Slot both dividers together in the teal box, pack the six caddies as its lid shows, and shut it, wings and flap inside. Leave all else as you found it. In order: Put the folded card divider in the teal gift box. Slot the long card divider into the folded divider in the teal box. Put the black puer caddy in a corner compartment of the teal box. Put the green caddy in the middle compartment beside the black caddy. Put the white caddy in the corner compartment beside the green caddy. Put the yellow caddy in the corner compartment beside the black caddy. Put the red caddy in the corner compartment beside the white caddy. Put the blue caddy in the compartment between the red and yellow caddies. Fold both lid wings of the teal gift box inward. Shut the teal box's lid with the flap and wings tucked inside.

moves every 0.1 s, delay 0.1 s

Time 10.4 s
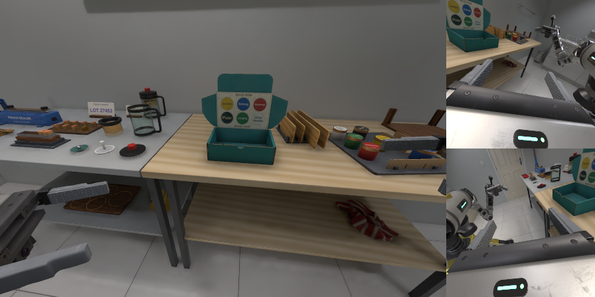C529 R570536303403515521522504597110e618578239 L457549290592507539540494408110e415605229

hold
R500498500 L500498500
R500491500e500491500 L500491500e500491500
R500483500e500483500 L500483500e501482499
R500477500e500477500 L500477500e499477501
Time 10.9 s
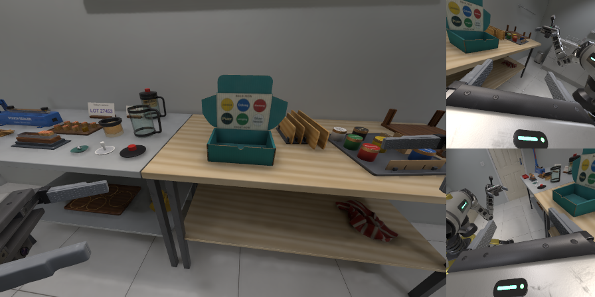C529 R570536303403515521522504597110e618579239 L457549290592507539540494408110e414606230

R500473500e502475502 L500473500e496477505
R500475500e501477501 L500475500e497478503
R500479500e500479500 L500479500e500479500
R500480500e500480499 L500480500e501480499
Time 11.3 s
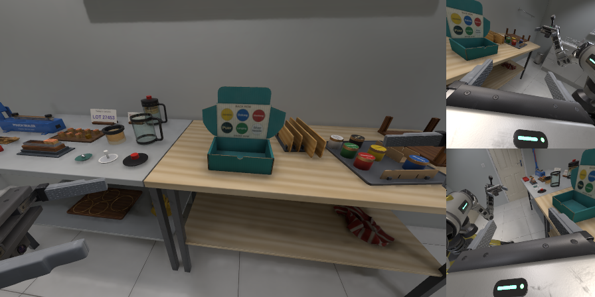C529 R570534303403515522522504597110e619578240 L457547290592507539540494408110e413606231

R500480500e500480500 L500480500e500479500
R500482500e499481499 L500481500e501480498
R500487500e497485498 L500487500e506483494
hold
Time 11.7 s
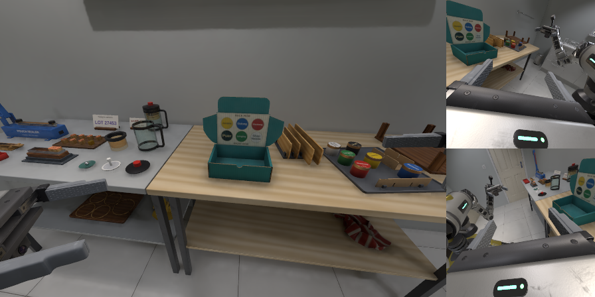C529 R570535303403515521522504597110e619578239 L457548290592507539540494408110e413606231

hold
hold
hold
hold
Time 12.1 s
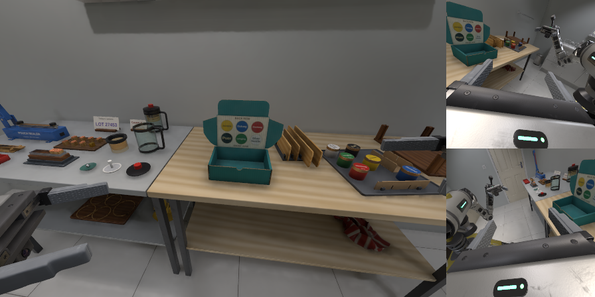C529 R570536303403515521522504597110e618578239 L457549290592507539540494408110e415606229

B500500499
R500500500 B500500492
B500500482
B500500470
B500500459
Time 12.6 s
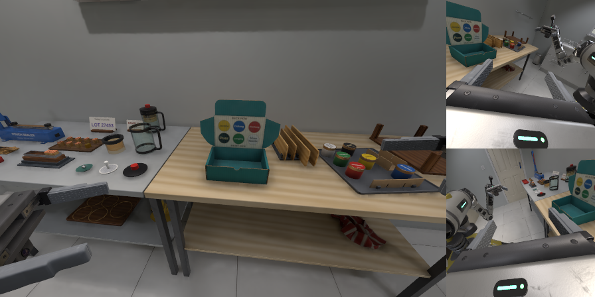C529 R570536303403515521522504597110e618578239 L457549290592507539540494408110e415605230

R501500499 L501500500 B500500449
B500500440
B500500433
B500500428
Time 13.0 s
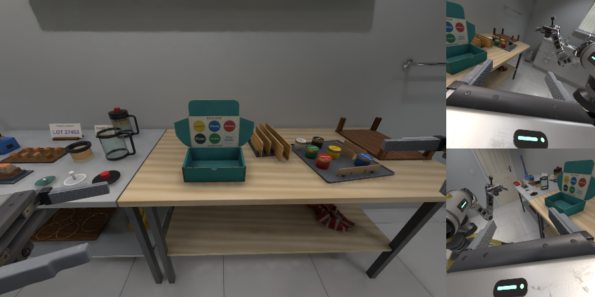C529 R571536302403515522522504597110e618578239 L457549290592507539540494408110e415605230

B500500424
B500500421
B500500421
L500500501 B500500423
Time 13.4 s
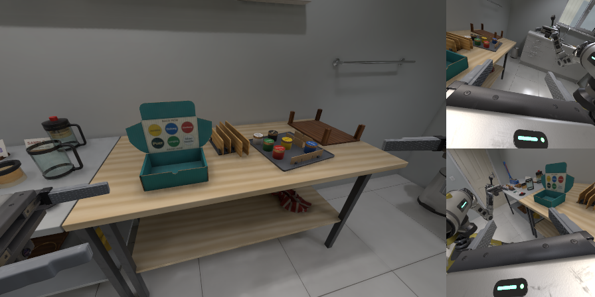C529 R571536302403515522522504597110e618578239 L457549290592507539540494408110e415605230

R500500500 B500500426
L500500500 B500500431
B500500437
B500500445
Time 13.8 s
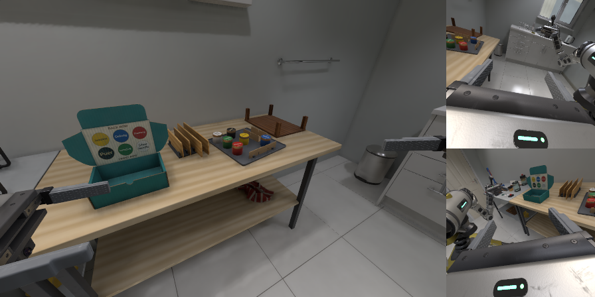C529 R571536302403515522522504597110e618578239 L457549290592507539540494408110e415605230

B500500455
B500500466
L499500500 B500500476
R499500501 B500500488
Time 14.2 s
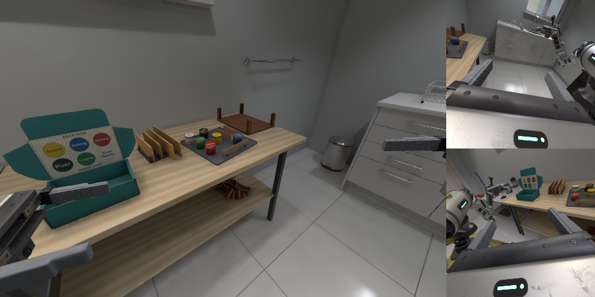C529 R571536302403515522522504597110e618578239 L458549290592507539540494408110e415605230

L499500499 B504500497
B515500501
B531500500
B544500500
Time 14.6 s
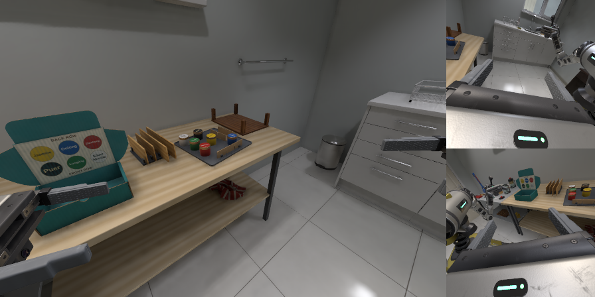C529 R570536303403515522522504597110e618578240 L457549290592507539540495408110e415606230

B554500500
B558500500
L500500501 B558500500
B553500500
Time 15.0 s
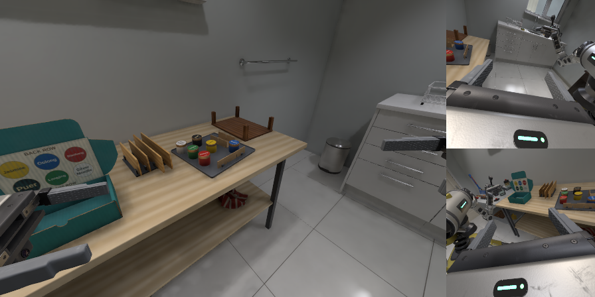C529 R570536303403515522522504597110e618578239 L457549290592507539540494408110e415605229

B545500500
B533500500
R500499499 B517500501
B505500503
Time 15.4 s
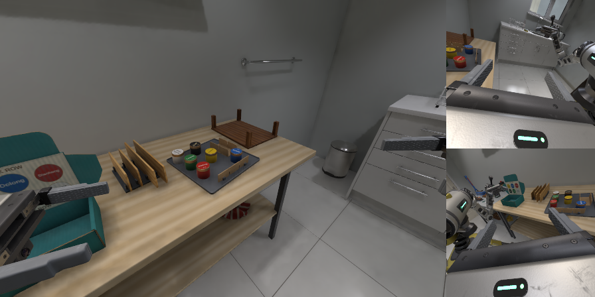C529 R570536303403515521522504597110e618578238 L457549290592507539540494408110e415605229

B500500511
B501500523
R499501501 B504500536
L499500500 B507500546
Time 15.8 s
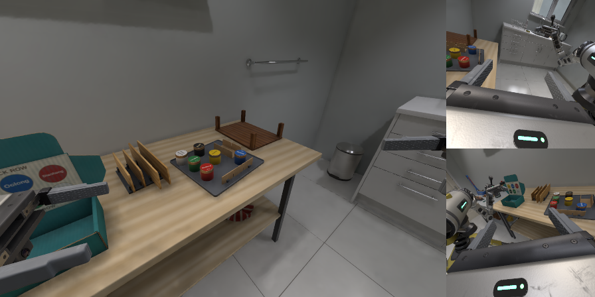C529 R570536303403515521522504597110e618578239 L457549290592507539540494408110e415605230

R499500501 B509501556
B510501564
B511501571
B511500575
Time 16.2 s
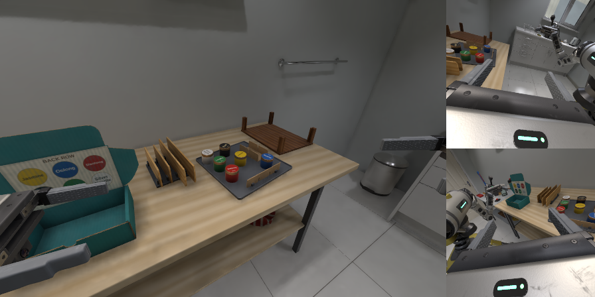C529 R570536303403515521522504597110e617578243 L457549290592507539540494408110e414605228

L500500500 B511500578
B511501578
R499500500 B511501576
B510501573
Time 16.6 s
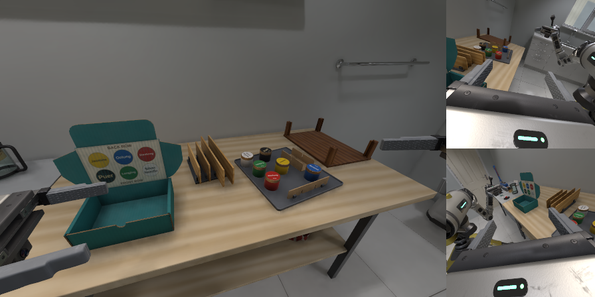C529 R570536303403515521522504597110e618578239 L457549290592507539540494408110e415605229

B509501568
B508501560
B507500551
R501500499 B506500541
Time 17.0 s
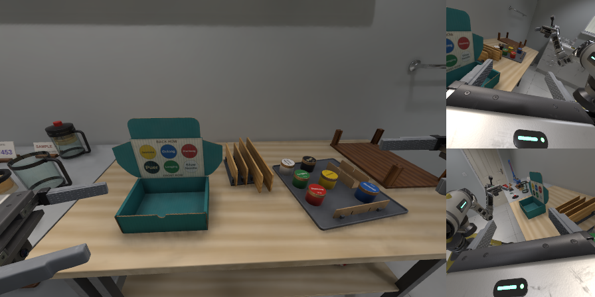C529 R570536303403515521522504597110e618578239 L457549290592507539540494408110e415605229

B504500530
B502500518
R501500499 L501500500
hold
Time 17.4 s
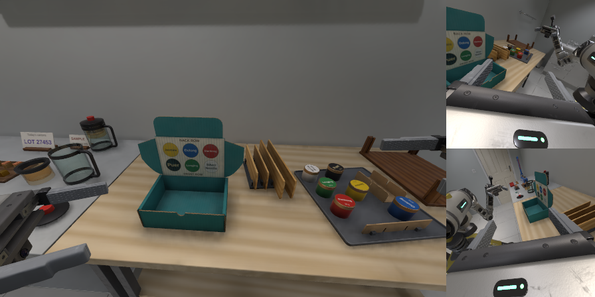C529 R570536303403515521522504597110e618578239 L457549290592507539540494408110e415605229

R501500500
hold
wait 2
R500500501
R499501504499500500500
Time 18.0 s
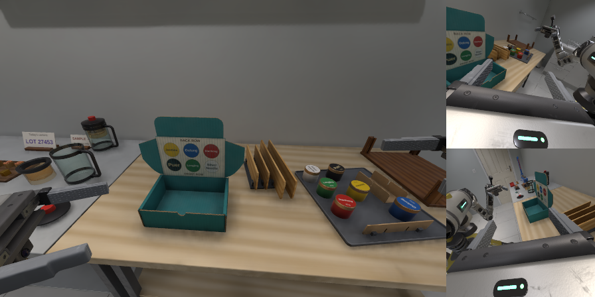C529 R570536303403515521522504597110e618578239 L457549290592507539540494408110e415605229

R499502509498501500500e500498506
R498503513497501499500e500498509
R498504516495501499500e501497512
R497505520494502499500e501495513
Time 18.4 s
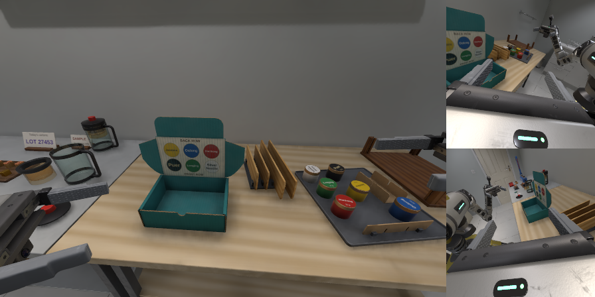C529 R570537306404516522523507597110e618577241 L457549290592507539540494408110e415605229

R497506523494503498500e501493514
R497507526493504497500e501492517
R497509529492504496500e502490518
R497511532492505495500e502488518
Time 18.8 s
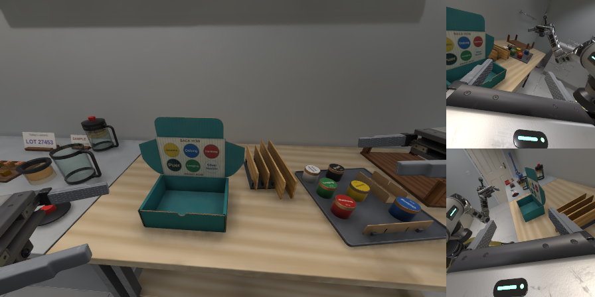C529 R569540316405521523527515595110e618575248 L457549290592507539540494408110e415606229

R498513533491506494500e502486517
R500515534491508493500e502485517
R503516535491509492500
R507518535490510491500
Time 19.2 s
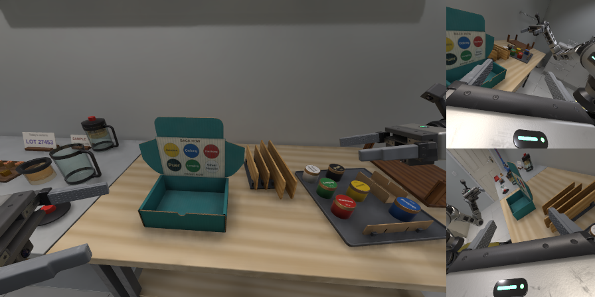C529 R568545330409532528536525590110e619569255 L457549290592507539540494408110e415606229

R512519534490512489500e503480514
R517519533491513488500e505477510
R523519532492514488500e505476508
R529519530492516488500e503479508
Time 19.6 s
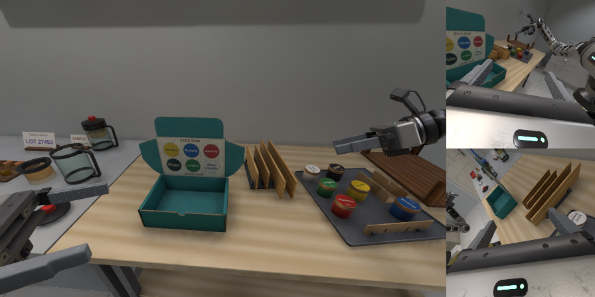C529 R572553345421550536554530578110e620560262 L457549290592507539540494408110e415605229

R535519526492517488500e503480505
R539517523493517488500e503481503
R544515520494517487500e504479500
R547513516495517488500e504480499
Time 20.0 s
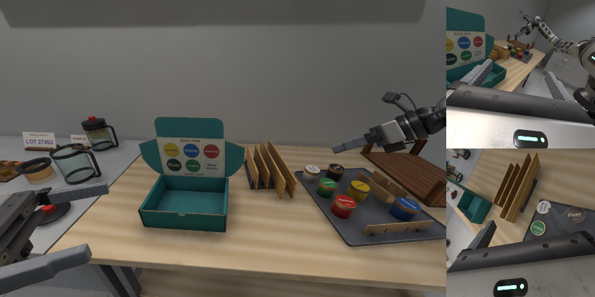C529 R587561356441567545576527559110e622552265 L457549290592507539540494408110e415605229

R550510511496517489500e504483497
R550509507496517489500e503486498
R549507504496516490500e503486496
R545505501497514491500e503487496
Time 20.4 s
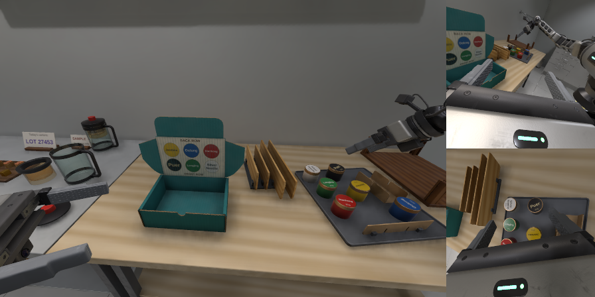C529 R605565361463577551590517539110e623544264 L457549290592507539540494408110e415605229

R543503498498513492500e503490496
R538503497498512493500e502494496
R533502496498510494500e502494497
R527501496498508495500e501495497
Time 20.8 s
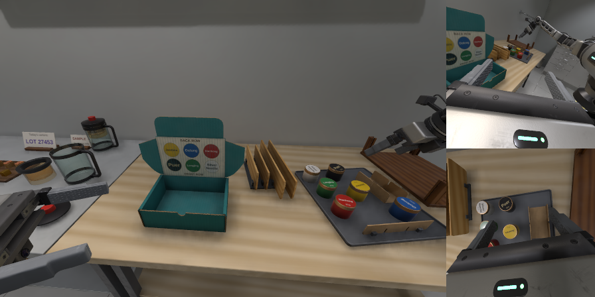C529 R626568361486583554598506517110e624540263 L457549290592507539540494408110e415605229

R520500496499506497500e501497498
R513501497499504498500e501498498
R506500499
R501500500
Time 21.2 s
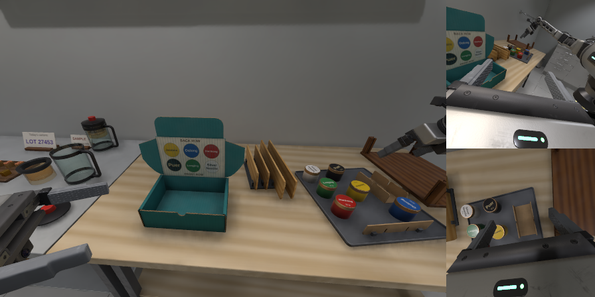C529 R635568360495585553600501508110e624538262 L457549290592507539540494408110e415606229

hold
hold
hold
L497500503498498502500
L492500505497496504500
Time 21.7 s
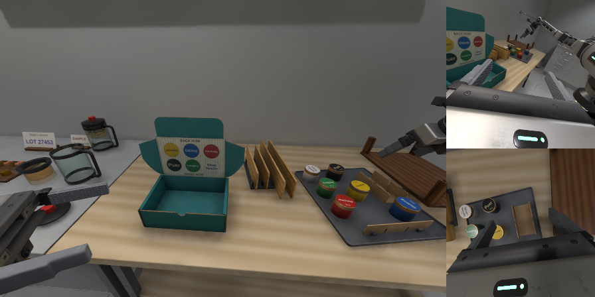C529 R636568360496585553600500507110e624538262 L457549290592507539540494408110e415606229

L487499508495493507500
L484500511492491509500
L482500513491490511500
L481500513491489511500
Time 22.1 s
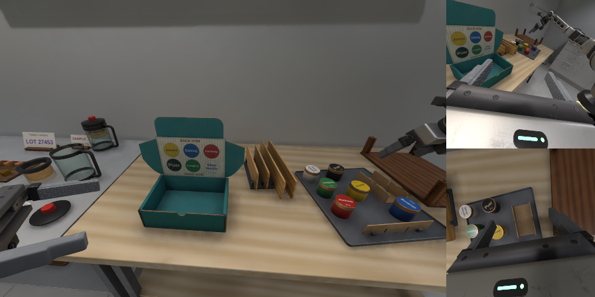C529 R636568360496585553600500507110e624538262 L452549293586519546549491413110e406601231

L480500513491489511500
L479500513491489511500
L479499513491489511500
L480499512491489511500
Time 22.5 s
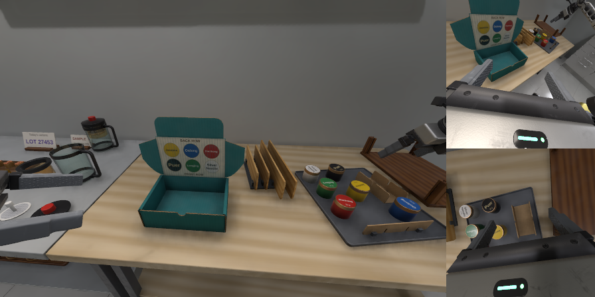C529 R636568360496585553600500507110e624538262 L444549299573540555564490424110e393590234

L480499512491489511500
L479499512492488511500
L479499512492488511500
L479499511491489511500
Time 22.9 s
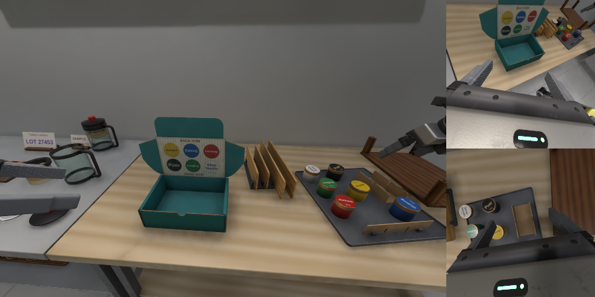C529 R636568360496585553600500507110e624538262 L435549304555558560577492437110e381576236

L479499510491490511500
L481499509492491510500
L486499507494493507500
L490499505496495505500
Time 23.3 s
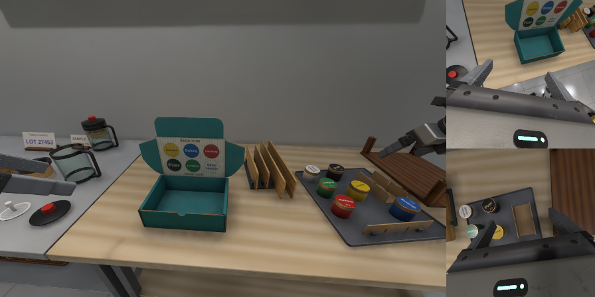C529 R636568360496585553600500507110e624538262 L426548309536573558587498450110e373557235

L495499503499497503500
L498500501500499501500
hold
L500500500
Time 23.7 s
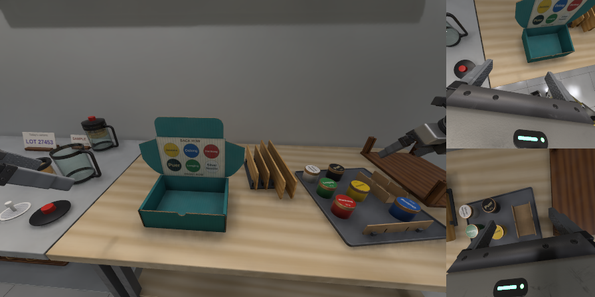C529 R636568360496585553600500507110e624538262 L423548310529577557589500455110e372550234

R500502500500500500493
R500511500
R499521501500500499489
R499531501
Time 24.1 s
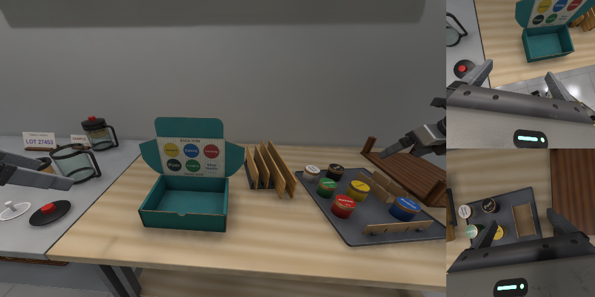C529 R636570360496585553600500507103e625539261 L423548310529577557589500454110e372550234

R499536501501500500492
R499537501
R499535501
R499532501
